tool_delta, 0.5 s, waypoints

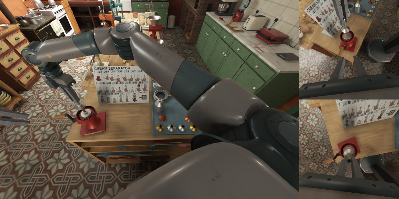R -405 475 392, 0 100 0, 95 0 -32, 18. L -578 468 262, 40 86 30, 60 0 -80, 36. Base. Head -32 50. Camera 1600, 0 77 63, 100 0 0

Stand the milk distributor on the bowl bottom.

R500500570500500502483 L500500500 B500500500 E500500
